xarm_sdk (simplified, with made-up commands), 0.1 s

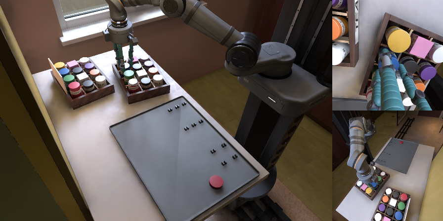R 493 -437 94, 0 0 -100, -58 -81 0, 44. Camera 853 464 779, -38 -58 -72, -84 53 2
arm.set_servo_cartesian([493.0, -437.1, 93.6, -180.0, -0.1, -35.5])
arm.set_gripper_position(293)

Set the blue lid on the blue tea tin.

arm.set_gripper_position(361)
